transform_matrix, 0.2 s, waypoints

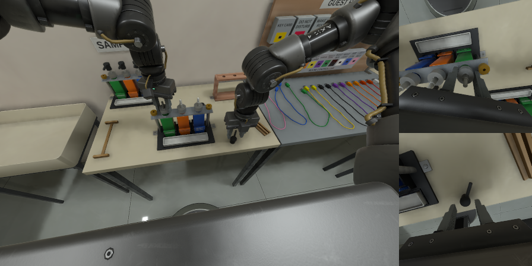R 417 -207 857, 0 0 -100, -4 -100 0, 43. L 518 70 951, -1 0 -100, 38 92 0, 35. Base. Camera 122 -11 1316, 58 -9 -81, -15 -99 0
right matrix: 0.999 -0.038 -0.001 0.417 -0.038 -0.999 0.003 -0.207 -0.001 -0.003 -1.000 0.857; gripper: 0.043
left matrix: -0.924 0.381 -0.007 0.518 0.381 0.924 0.002 0.070 0.007 -0.001 -1.000 0.951; gripper: 0.035
base: 0.000 0.000 0.000

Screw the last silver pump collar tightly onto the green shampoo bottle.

right matrix: 0.999 -0.038 -0.001 0.417 -0.038 -0.999 0.003 -0.207 -0.002 -0.003 -1.000 0.857
left matrix: -0.825 0.565 0.002 0.518 0.565 0.825 0.001 0.069 -0.001 0.002 -1.000 0.949; gripper: 0.032
